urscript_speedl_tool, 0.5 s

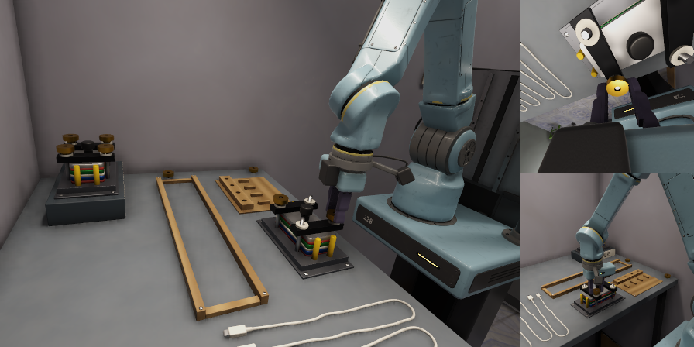R 163 232 466, 0 100 0, -15 0 99, 27. Camera 318, 4 34 94, 99 -11 0

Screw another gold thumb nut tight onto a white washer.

speedl(in_tool([0.024, 0.013, 0.000, 0.01, 0.00, 2.18]), a=5)
rq_move(191)
